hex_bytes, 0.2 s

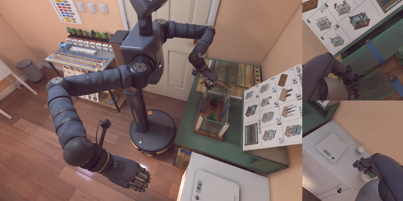R -113 555 111, 0 100 0, 96 0 -26, 96, tips 15 -12 123, 21 106 124, 4 106 125, -13 107 122, -28 104 102. L 314 694 627, 6 100 -6, -93 8 35, 0, tips 14 -39 124, 25 -51 125, 6 -53 125, -10 -43 56, -22 -41 51. Base. Camera 913, -6 79 61, 100 8 0

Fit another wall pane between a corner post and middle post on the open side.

8008008008008008000008008008008008008008008008008008008008008008007F5819955800800800FFF800800800800800800800800800800800800800800800800800800
